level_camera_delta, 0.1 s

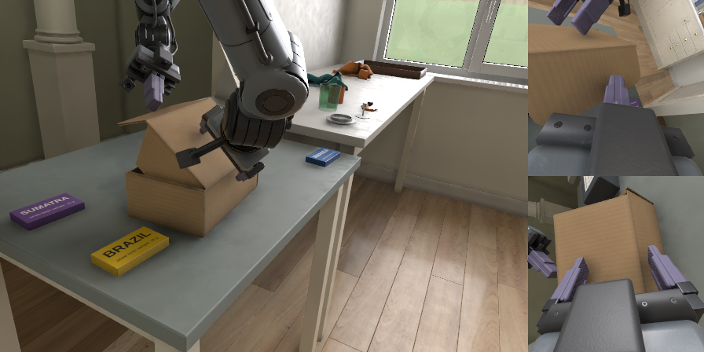R -50 238 655, -23 52 82, 66 71 -26, 94. L -193 176 727, 21 44 -87, -76 -48 -43, 0. Base. Camera 357, 3 39 92, 100 -8 0

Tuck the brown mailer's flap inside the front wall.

R500500500500500500500 L505520498500500498500 B500500500
